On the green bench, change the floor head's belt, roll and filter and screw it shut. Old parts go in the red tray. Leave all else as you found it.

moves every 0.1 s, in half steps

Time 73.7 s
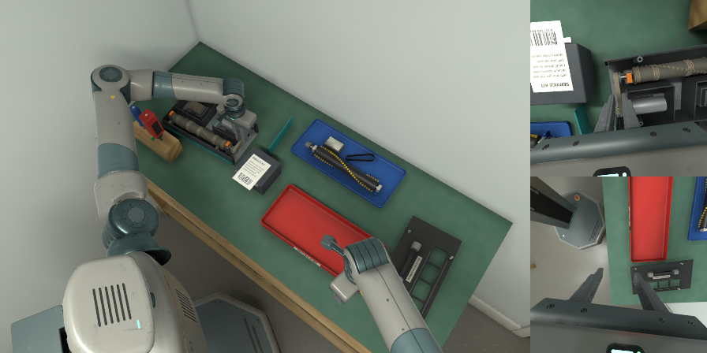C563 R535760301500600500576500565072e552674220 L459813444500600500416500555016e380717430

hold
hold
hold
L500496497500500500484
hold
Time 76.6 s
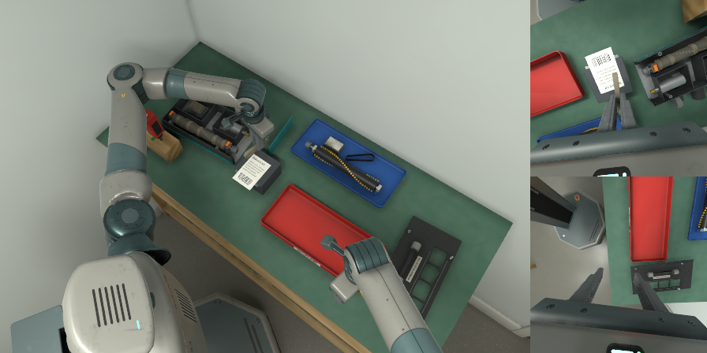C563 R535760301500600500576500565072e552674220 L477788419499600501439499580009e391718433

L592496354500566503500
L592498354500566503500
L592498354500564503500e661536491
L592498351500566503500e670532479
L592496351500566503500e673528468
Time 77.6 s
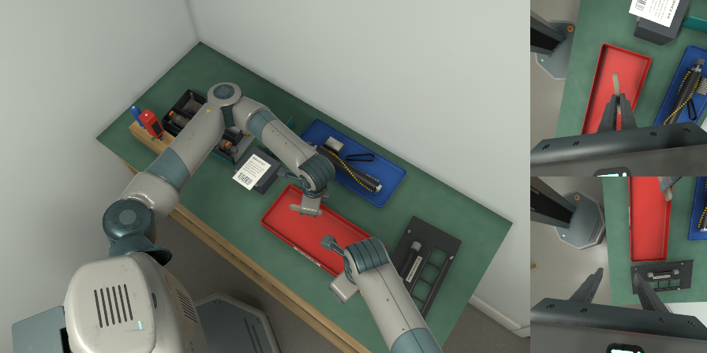C563 R535760301500600500576500565072e552674220 L515788362496600503527498596009e457730421

L591512355497564503500
L585530364499560501500
L566554390499548501500
L546572421500534500500
L525572456499520499500
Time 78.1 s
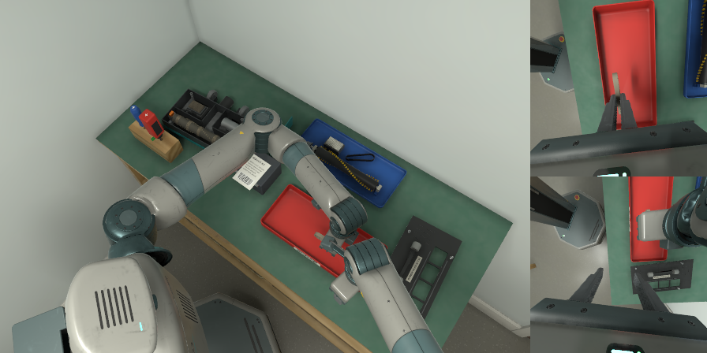C563 R535760301500600500576500565072e552674220 L530797339494600505558500581009e481736403

L510560482
L501536496
hold
hold
L499500499
hold
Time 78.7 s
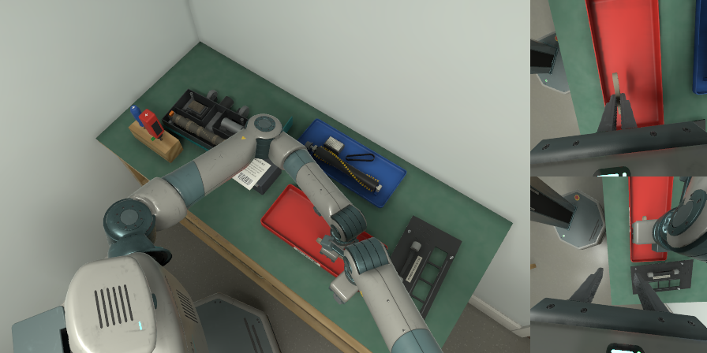C563 R535760301500600500576500565072e552674220 L531803337495600504560500580009e482740401

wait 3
L497498500
hold
hold
L500514500
L503530497
L501542499
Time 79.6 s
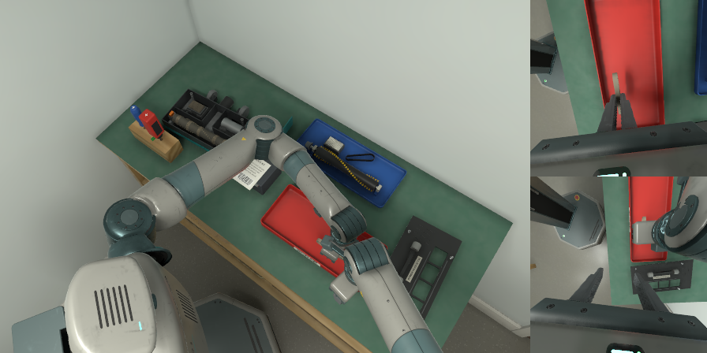C563 R535760301500600500576500565072e552674220 L531806337495600504560500580009e481741401

L499548499
L497554500500500500500e494522494
L496558501
L496552501
L496542501
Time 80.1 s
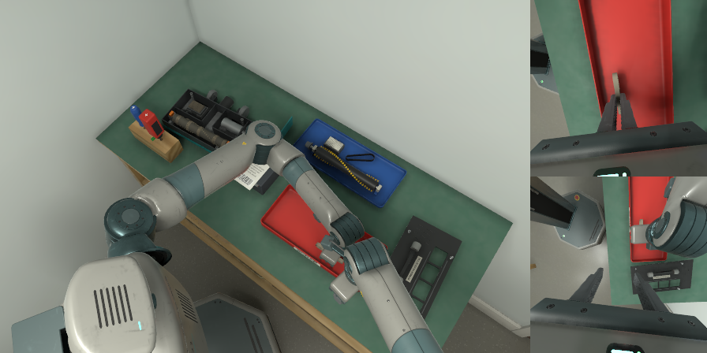C563 R535760301500600500576500565072e552674220 L531817338495600504560500580009e480746400

L497524500
hold
hold
hold
hold
L499498499500500500515
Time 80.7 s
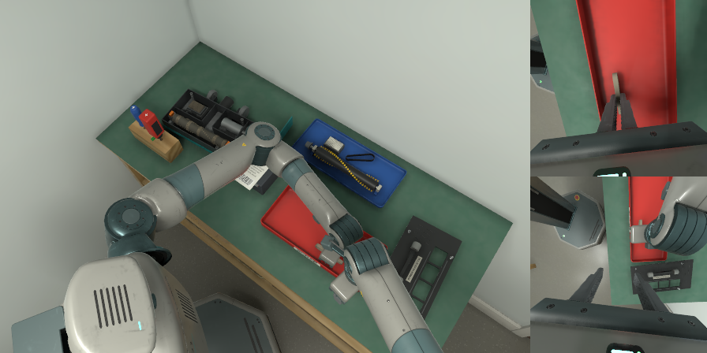C563 R535760301500600500576500565072e552674220 L531819338495600504560500580009e479748400

hold
hold
hold
L499486499
L499466499
L494434503500498500500
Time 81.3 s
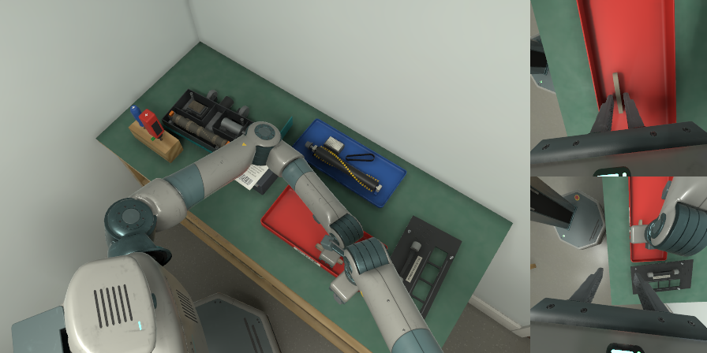C563 R535760301500600500576500565072e552674220 L531818338495600504560500580024e480747400

L489400508500494500500
L471382525501482499510
L446380550501464499500
L418400577501448499500
L397428598503434497500
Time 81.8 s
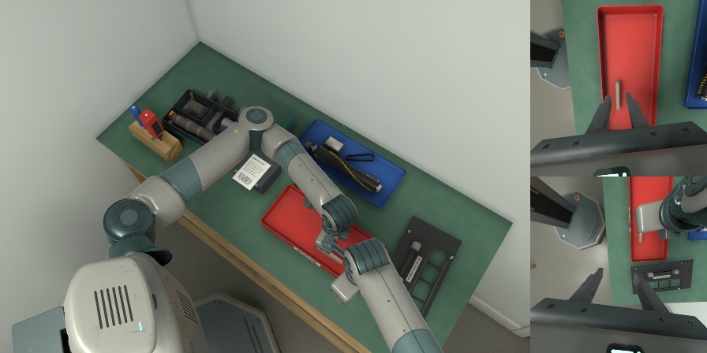C563 R535760301500600500576500565072e552674220 L524797344496600504547499588034e475737408

L386454609503426497500e374470592
L380476615503422497500
L378490616501420499500
L377496615501420499500
L377498615501420499500
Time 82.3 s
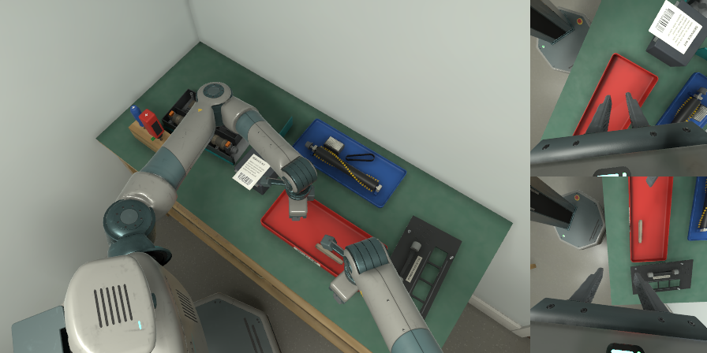C563 R535760301500600500576500565072e552674220 L504792365497600503501497600034e445733426

L378498613504420499500
L380498615503420497500
L378498613503420497500
L380498615501420499500
L378498613501422499500
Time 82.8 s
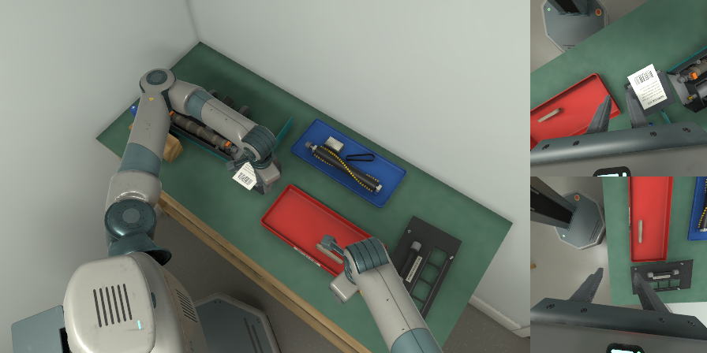C563 R535760301500600500576500565072e552674220 L477792390498600502443497582034e407725433

L380498615501422499500
L380496615503422497500
L380496615503420497500
L378496616501420499500
L377496615501420499500e373434448
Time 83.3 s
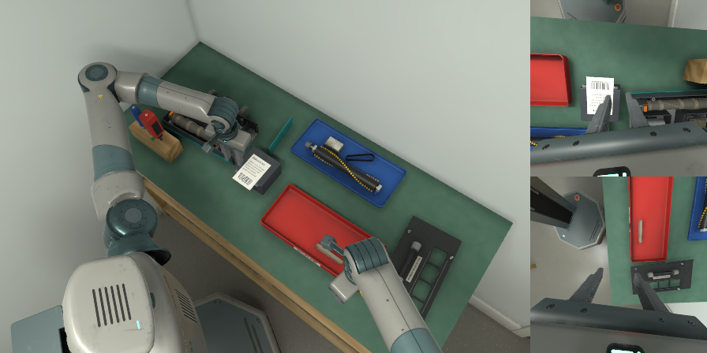C563 R535760301500600500576500565072e552674220 L453792414498600501408498540034e372711427

L377496615501420499500e383440443
L380498615503420497500e397452444
L380498615503420497500
L380498615501422499500
L378496613501422499500
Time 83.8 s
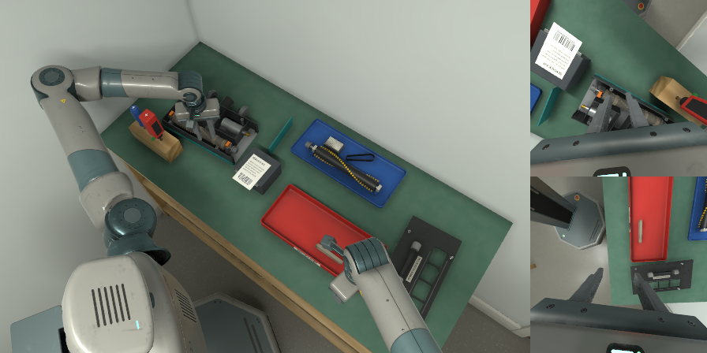C563 R535760301500600500576500565072e552674220 L429792437499600501401499485034e351700416

L377496615501420499500
L377496615501420499500e461484468
L380498615501420499500e473494478
L381500613501422499500e480504486
L393512602501430499500
